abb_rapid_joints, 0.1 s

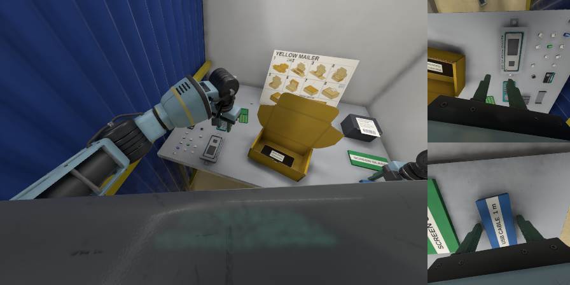R joints 44 91 -74 78 100 -55 -93, 255 -681 863, -1 1 -100, -97 23 1, 76. L joints 76 -3 -67 68 -123 96 -153, 498 -69 1000, 12 -8 -99, 59 81 1, 35. Torso joints 518. Base. Camera 84 -4 1435, 61 -3 -79, -5 -100 0
T_ROB_R: MoveAbsJ [44.3,91.2,-74.3,78.4,100.1,-54.6,-92.9], vmax, fine, tool0;
T_ROB_R: g_MoveTo 75.6;
T_ROB_L: MoveAbsJ [76.1,-3.1,-66.9,68.2,-123.2,96.0,-152.9], vmax, fine, tool0;
T_ROB_L: g_MoveTo 35.5;
Set_torso [518.5];
Set_base [0.0,0.0,0.0];

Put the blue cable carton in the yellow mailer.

T_ROB_R: g_MoveTo 71.5;
T_ROB_L: MoveAbsJ [76.1,-3.1,-66.9,68.1,-123.2,96.0,-153.0], vmax, fine, tool0;
